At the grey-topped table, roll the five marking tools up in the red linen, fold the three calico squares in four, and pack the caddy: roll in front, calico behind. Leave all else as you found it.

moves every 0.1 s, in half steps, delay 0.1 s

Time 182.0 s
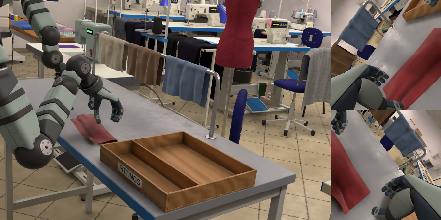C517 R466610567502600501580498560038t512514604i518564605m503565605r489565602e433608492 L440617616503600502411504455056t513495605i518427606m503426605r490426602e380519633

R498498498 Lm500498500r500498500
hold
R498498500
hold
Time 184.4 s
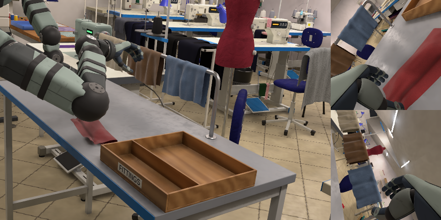C517 R483571594562569537522439576038t512514604i518565605m503565605r489566602e467568486 L440617616503600502411503455060t513497605i518424606m503424605r489424602e380518633

R525502472484478500500e519410452
R535510451479486510500e509416451
R543516432476496518500e501422450
R545518414476506524500e493428449
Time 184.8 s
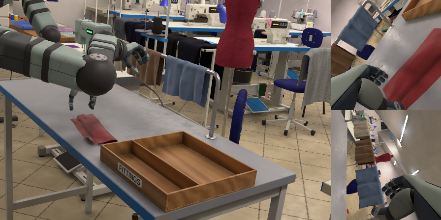C517 R490573584555577533516452586038t512514604i518565605m503565605r489566602e469550475 L440616616503600502411503455060t513497605i518424606m503424605r489424602e380518633

R544516400477514530500e485436448
R539514391479520534500e481446450
R531512388482524536500e480462454
R523510390486528539500e480470460
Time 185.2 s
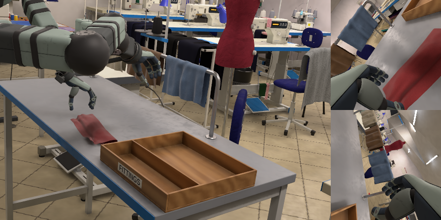C517 R499577560537592514537472588038t512514604i518565605m503565605r489566602e465538463 L440616616503600502411503455060t513497605i518424606m503424605r489424602e380518633

R512508397488530537500e478474462
R503506406491530533500e479482466
R498504417495528532500e481490470
R495504431497526528500e482490474
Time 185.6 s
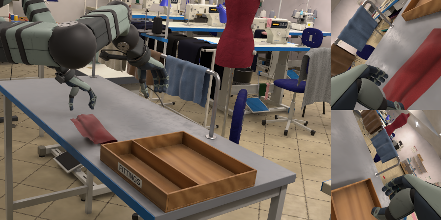C517 R500579539514599502561489579038t512514604i518565605m503565605r489566602e459535454 L440616616503600502411503455060t513497605i518424606m503424605r489424602e380518633

R491502445498522524500
R492500461498516518500
R492500475499510510500
R495500487498506504500
